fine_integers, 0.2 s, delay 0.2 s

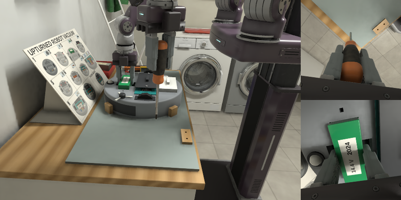R 513 77 93, 0 1 -100, -100 1 0, 43. L 381 432 286, 1 0 -100, -83 -56 0, 30. Base. Camera 386 914 436, 2 -89 -46, -100 -4 3
51278,7721,9323,-22098,22294,118,4347,38054,43227,28647,-27739,14708,-80,2990,0,0,0

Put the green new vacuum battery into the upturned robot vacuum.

51267,7809,6943,-22090,22286,114,3347,38066,43235,28662,-27733,14704,-67,2054,-2,6,1
